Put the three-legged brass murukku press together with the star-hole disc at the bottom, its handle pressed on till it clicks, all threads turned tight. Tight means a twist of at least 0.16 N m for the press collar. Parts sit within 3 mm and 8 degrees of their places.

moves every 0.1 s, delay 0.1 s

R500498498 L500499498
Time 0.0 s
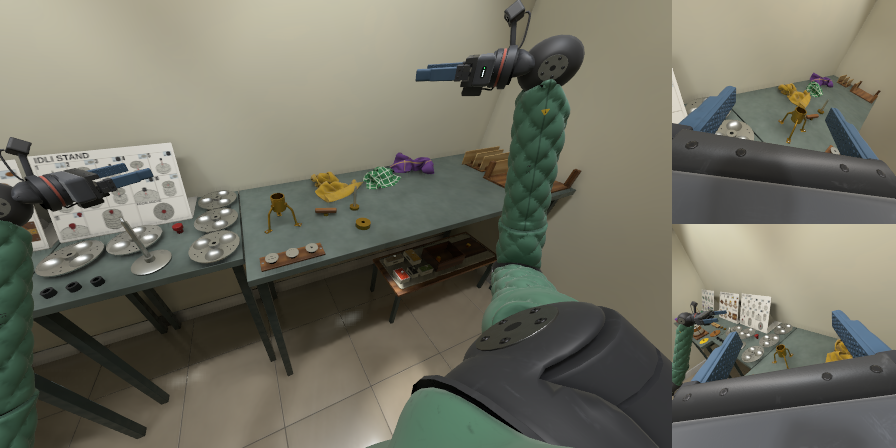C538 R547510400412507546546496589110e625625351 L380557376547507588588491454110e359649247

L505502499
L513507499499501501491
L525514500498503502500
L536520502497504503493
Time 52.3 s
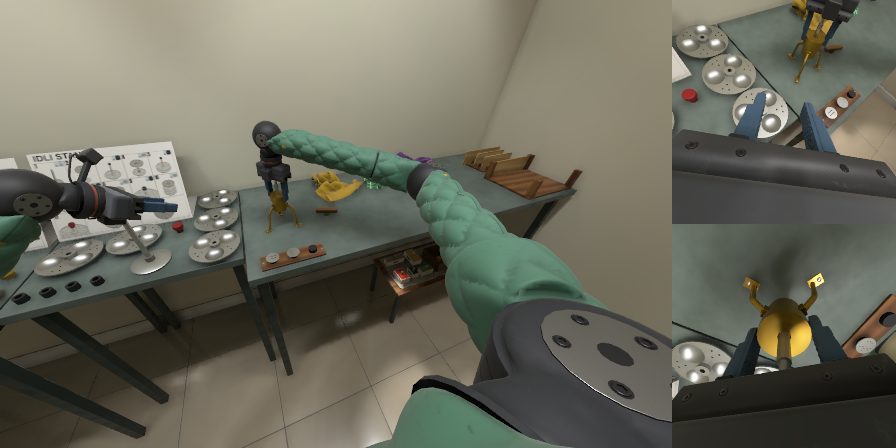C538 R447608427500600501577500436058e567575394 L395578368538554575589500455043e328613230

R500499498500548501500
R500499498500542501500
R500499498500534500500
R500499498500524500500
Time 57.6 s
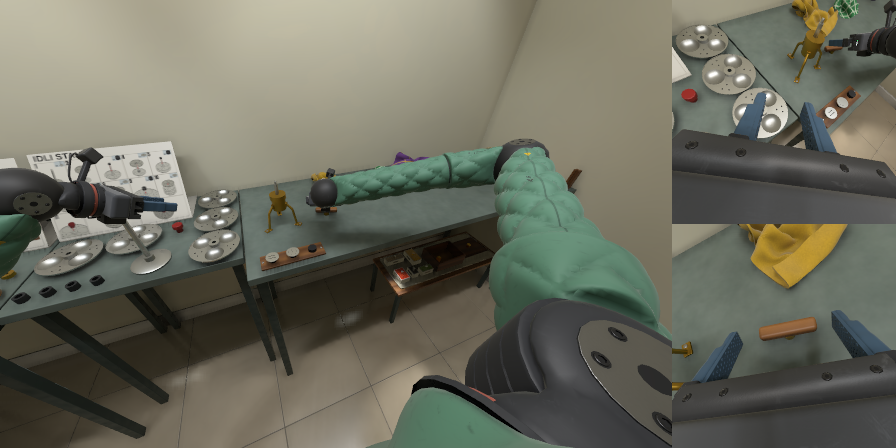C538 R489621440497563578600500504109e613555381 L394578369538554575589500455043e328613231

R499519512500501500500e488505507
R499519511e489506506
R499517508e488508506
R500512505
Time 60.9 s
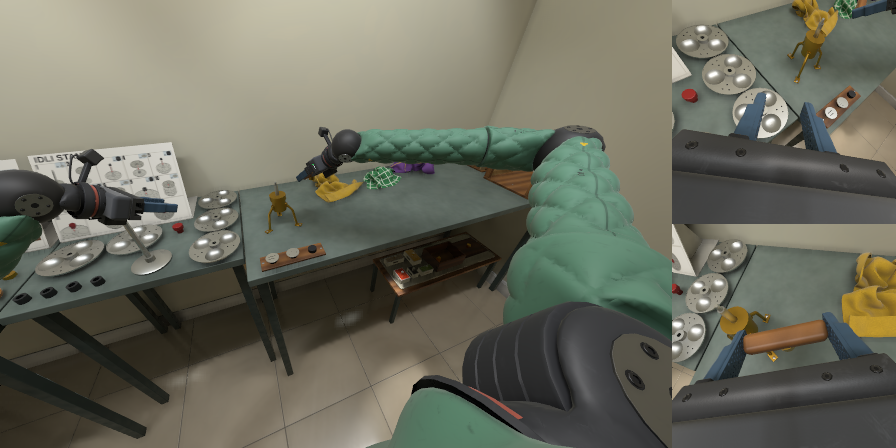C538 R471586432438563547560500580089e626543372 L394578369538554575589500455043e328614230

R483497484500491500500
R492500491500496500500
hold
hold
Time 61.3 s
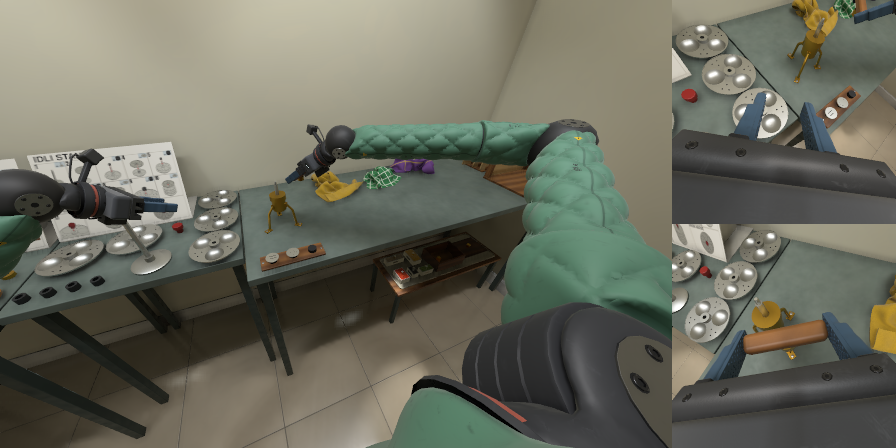C538 R466585427433563539551500586089e625542373 L394578369538555575589500455043e328613230

hold
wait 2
R499499499
hold
hold
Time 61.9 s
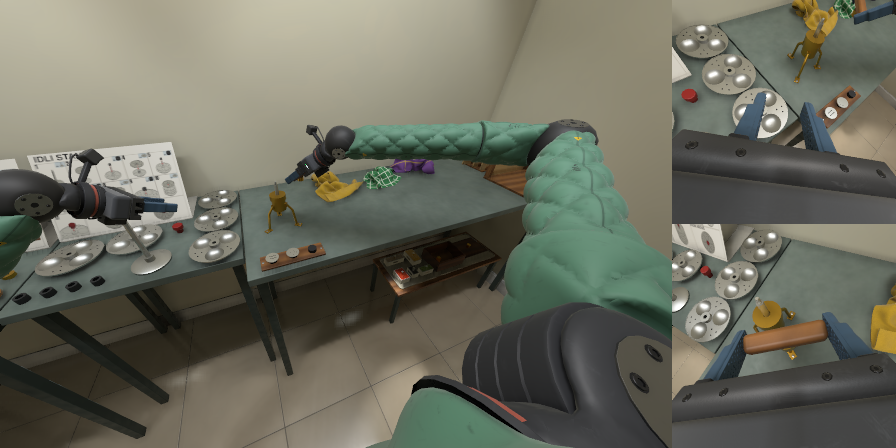C538 R465585427433563539551500586089e624542373 L394578369538554575589500455043e328613230

hold
R491498499
R483498500
R475498501
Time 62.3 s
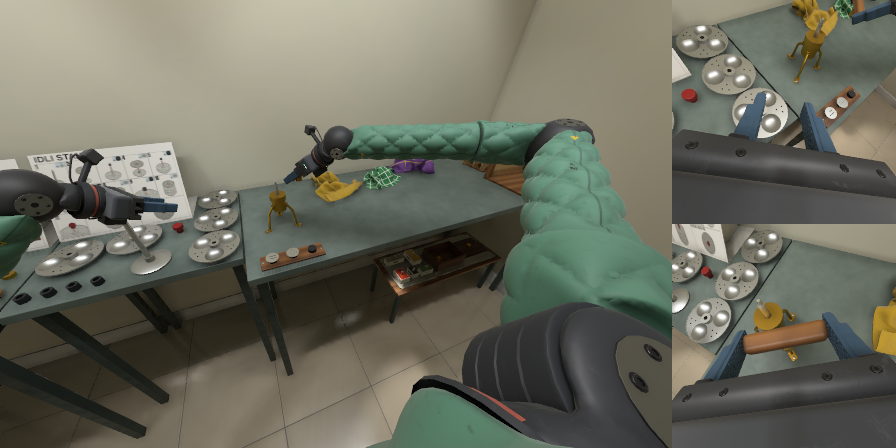C538 R461585428433563539551500586089e621542375 L394578369538555575589500455043e328613230

R472498501
R471498501e469494517
R473498501e468495516
R474499501e469496515
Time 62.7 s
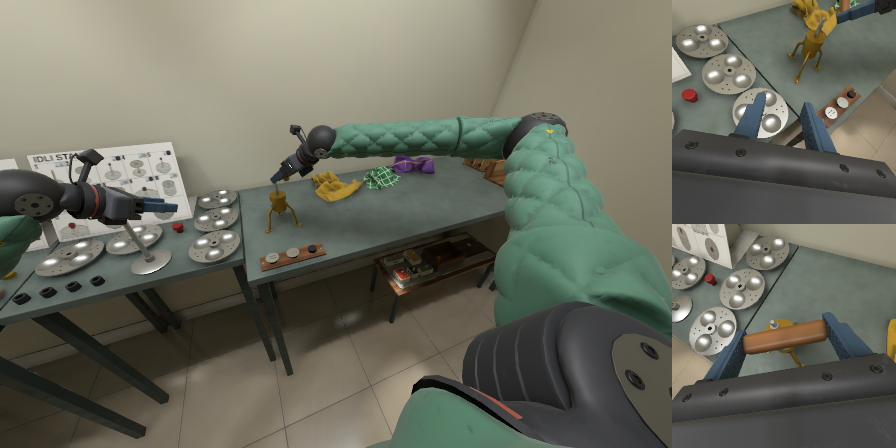C538 R450585429433563539551500586089e611540381 L394578368538555575589500455043e328613230

R476500501e472496513
R483501500e478499510
R492502499
R497501498
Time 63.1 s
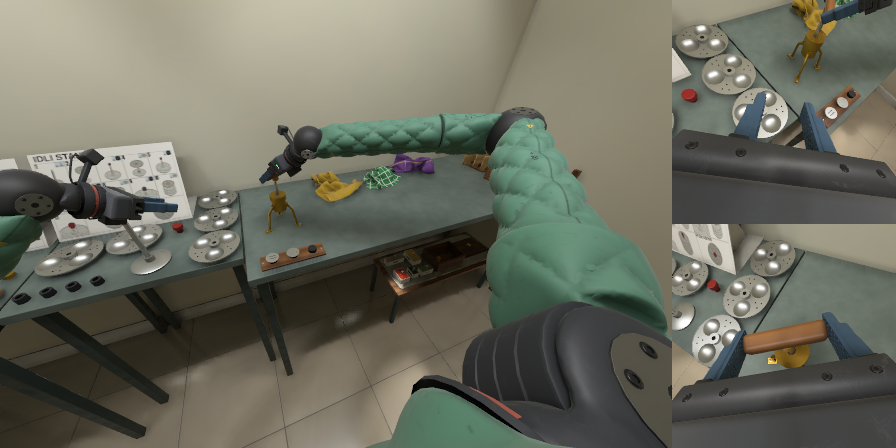C538 R443587429433563539551500586089e604539384 L395578368538554575589500455043e328613230

hold
hold
R500498499
hold
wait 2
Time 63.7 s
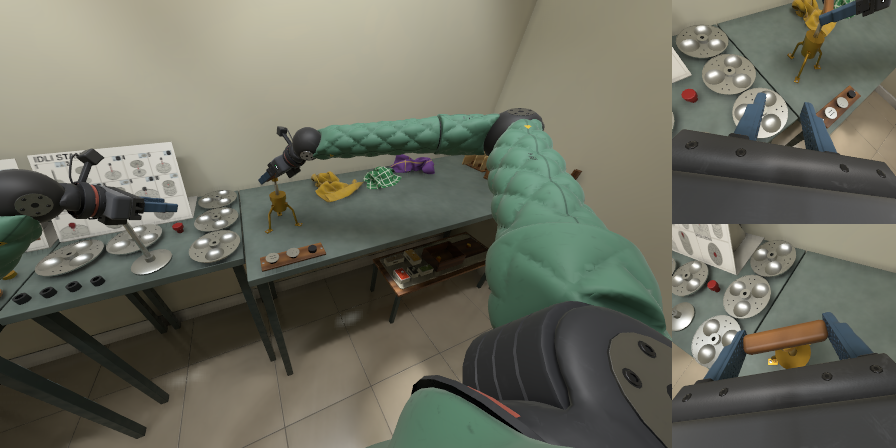C538 R443587429433563539551500586089e604539384 L395578368538555575589500455043e328613230

R500499498
R500500498
R500502499
R500502499
R500502499
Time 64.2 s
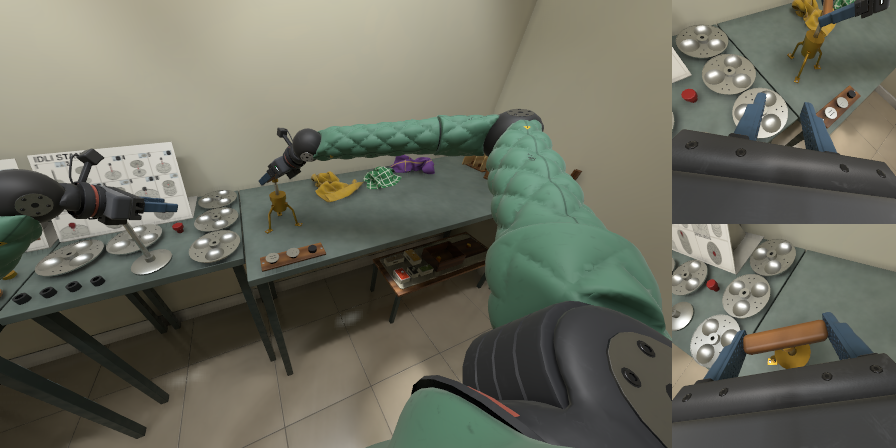C538 R443588429433563539551500586089e604539384 L395578368538555575589500455043e328613230

R500501498
R500500498
hold
hold
R499500498
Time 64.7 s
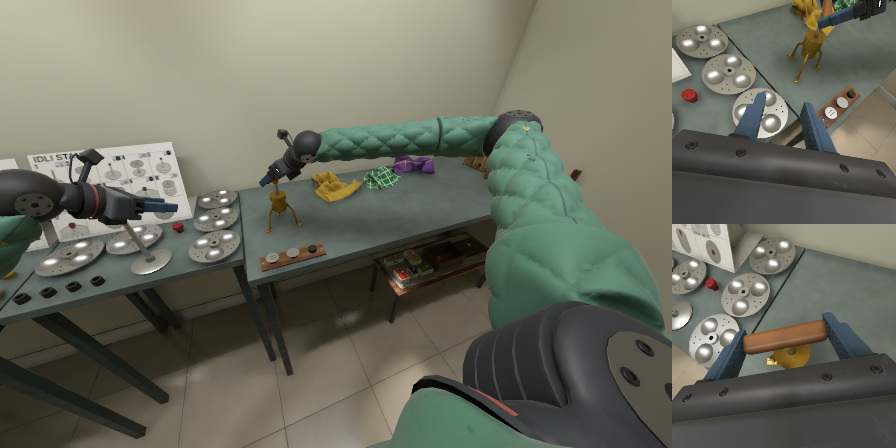C538 R443589429433563539551500586089e604540384 L395578368538554575589500455043e328613230

R499501498
R500502499
R500503499
R500504498
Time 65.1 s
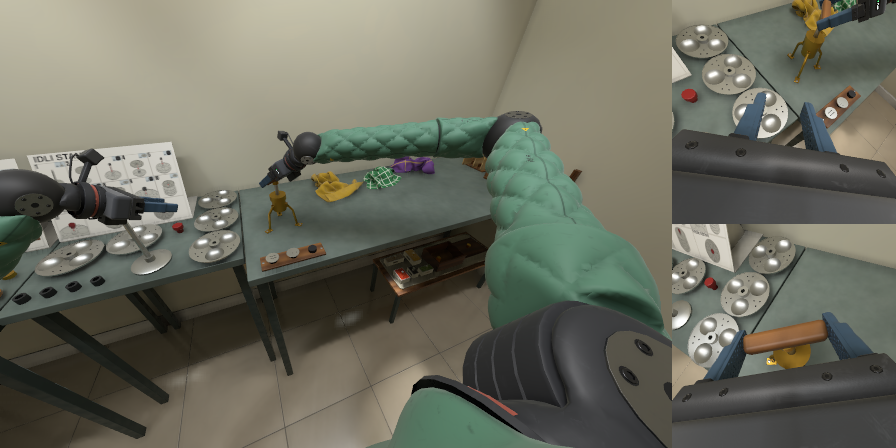C538 R443590429433563539551500586089e604541384 L395578368538554575589500455043e328613230

R500504498
R500506499
R499508499
R499510499
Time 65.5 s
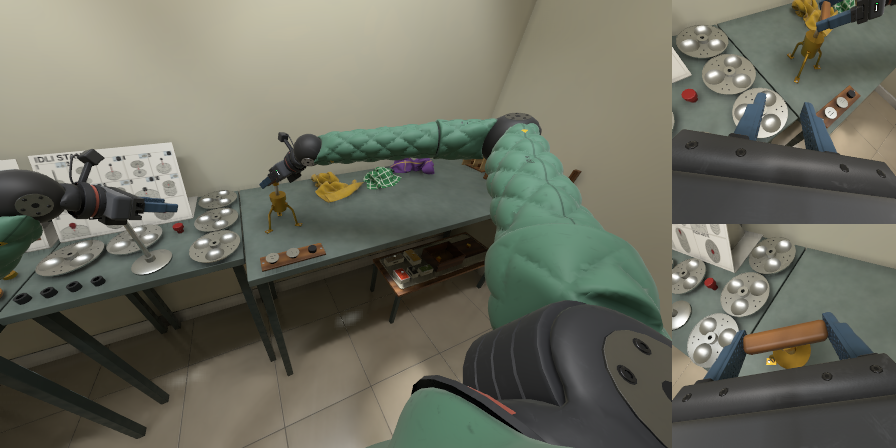C537 R443591430433562540551500586089e603541385 L394578369538554575589500455043e328614231

R499512499
R500512499
R500498499500500500500
hold
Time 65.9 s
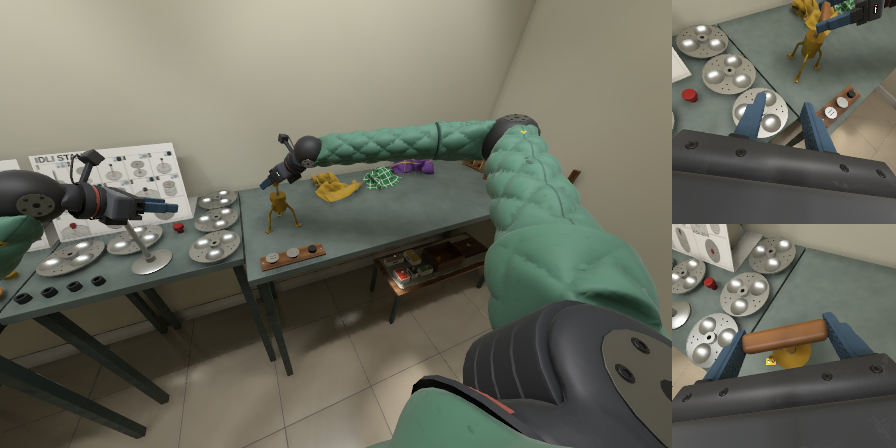C537 R443591430432562540551500586089e604542385 L394578369538554575589500455043e328614231

hold
hold
R500497498500500500500
hold
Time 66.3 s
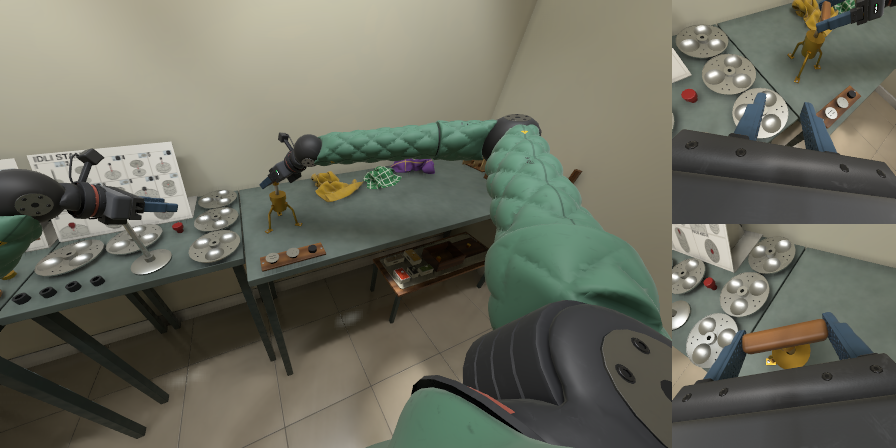C538 R443591429433562540551500586089e604542384 L395578368538554575589500455043e328613230

hold
R499496498
R500494498
R500493498
R500493498
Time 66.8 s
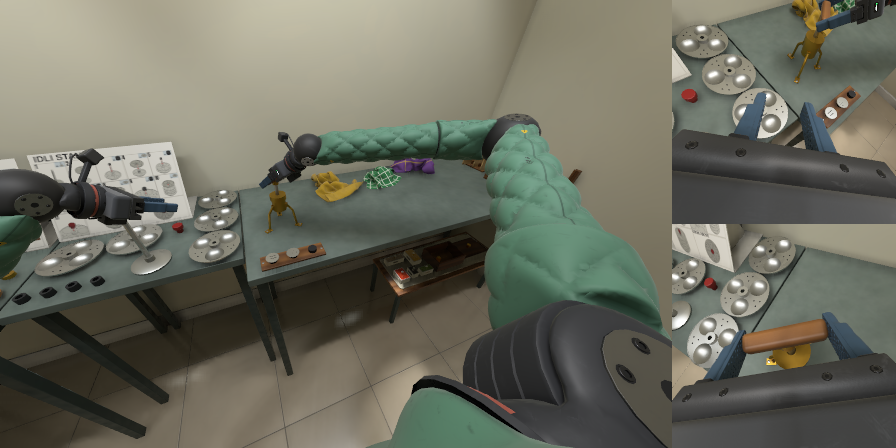C538 R443590429433563540551500586089e604541384 L395578368538554575589500455043e328613230

hold
hold
hold
hold
hold
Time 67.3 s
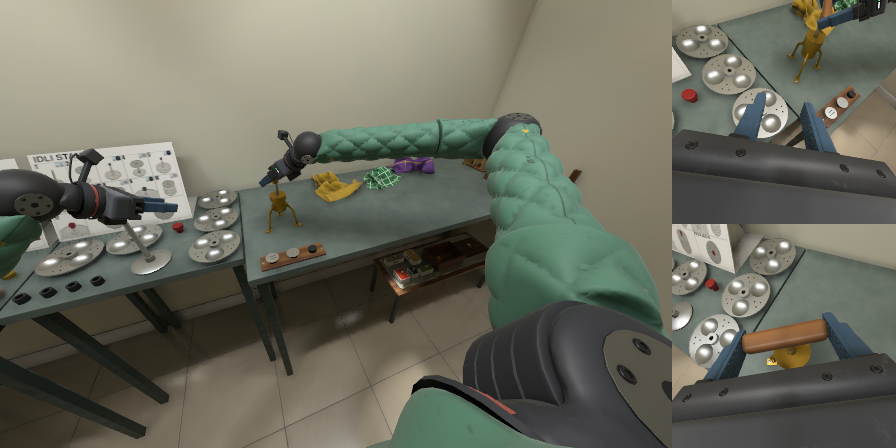C538 R443589429433562540551500586089e604541384 L395578368538555575589500455043e328613230

R500501498
R500504498500500499521
R500504498
R500500499500500500500
R500499499
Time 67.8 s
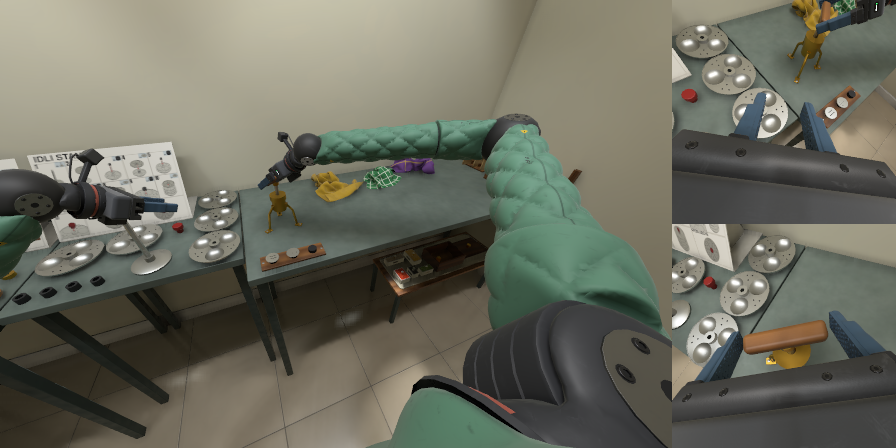C538 R443591429433563539551500586110e604542384 L395578368538554575589500455043e328613230

hold
hold
hold
R502490496
R506479494e500493499
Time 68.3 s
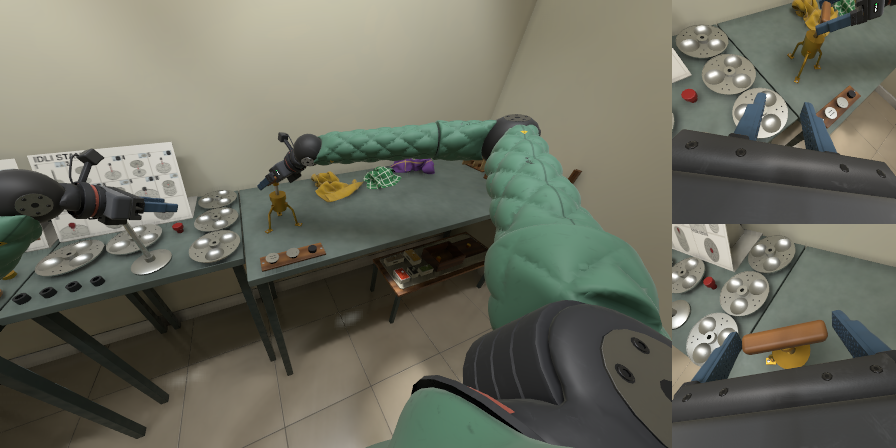C538 R443591429433563539551500586110e604542384 L395578368538555575589500455043e328613230

R511467493e505488496
R515458493e511486493
R523457493e516489490
R530459493e522492487
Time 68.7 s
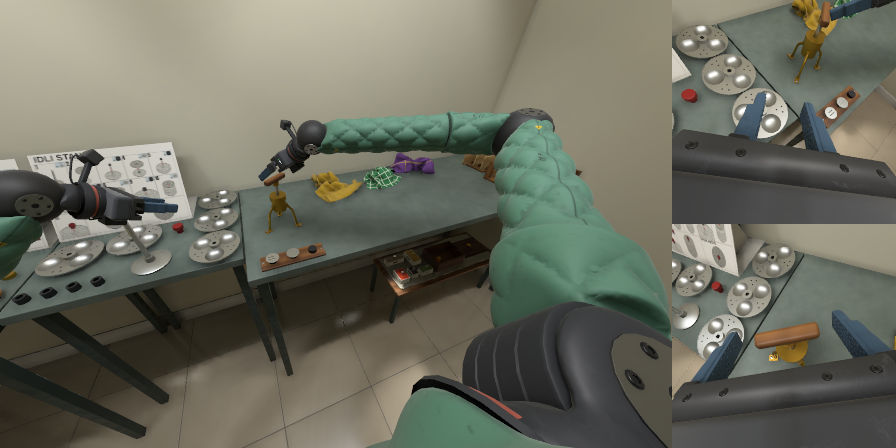C538 R449577427433563540551500586110e611536380 L395578368538554575589500455043e328613230

R536470494
R538481494
R531491496
R520496496
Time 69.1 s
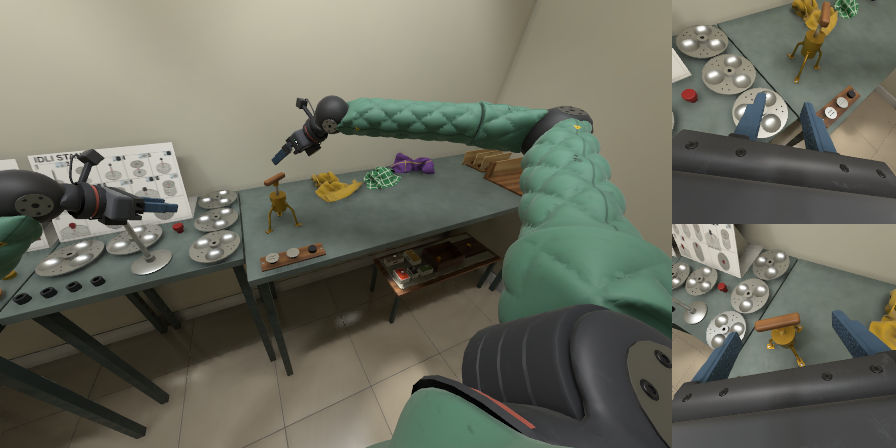C538 R464566425433563540551500586110e624538372 L394578369538554575589500455043e328613230

R508498498
R502499498
R499499498
hold
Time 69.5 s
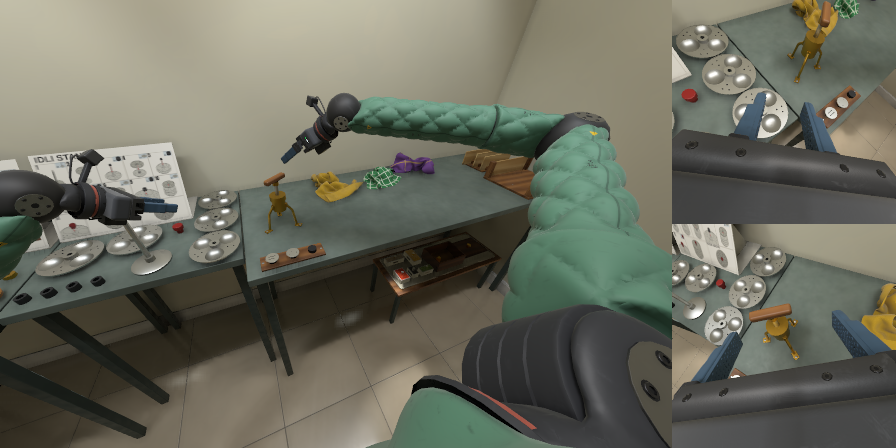C538 R467566425433563539551500586110e626539371 L394578369538554575589500455043e328614230

hold
hold
R500498498
R500498498
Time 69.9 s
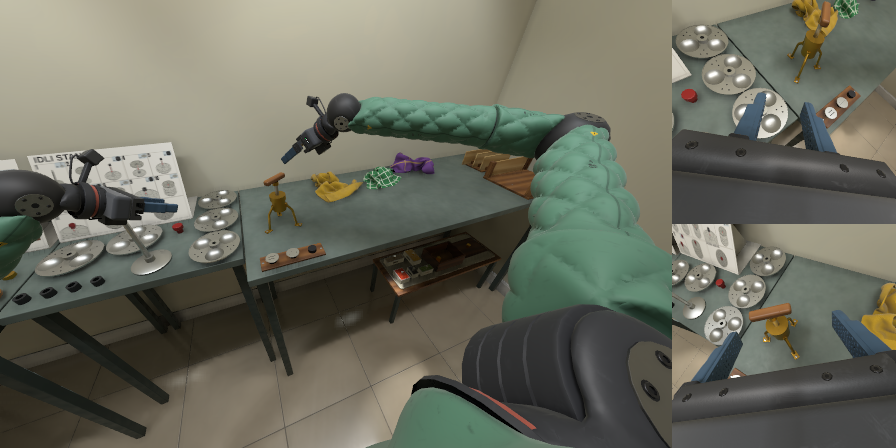C538 R467566425433563539551500586110e626539371 L394578369538555575589500455043e328613230

hold
hold
hold
hold
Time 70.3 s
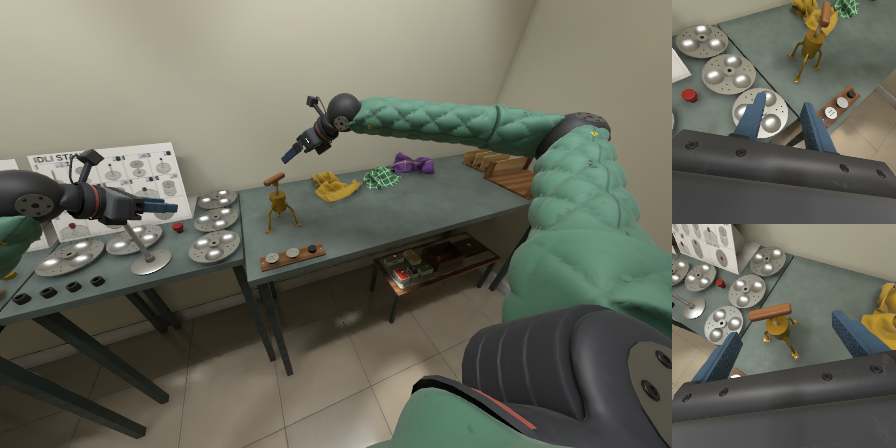C538 R467566425433563539551500586110e626539371 L394578369538554575589500455043e328613230

hold
hold
hold
hold
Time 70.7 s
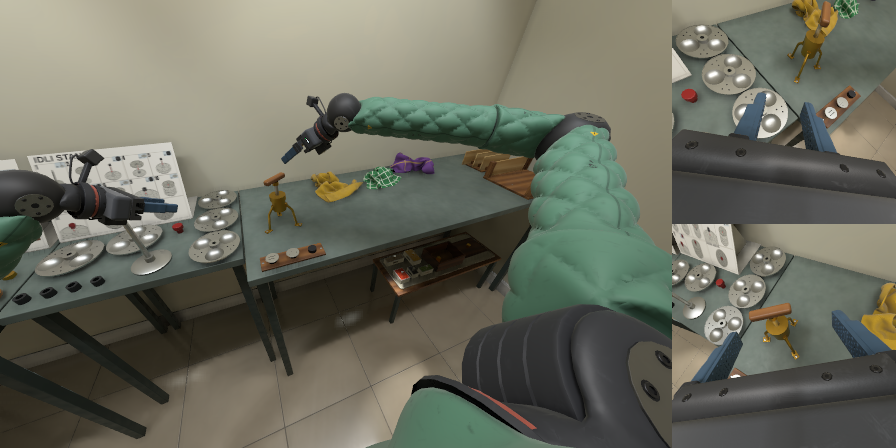C538 R467566425433563539551500586110e626539371 L394578369538555575589500455043e328613230

done
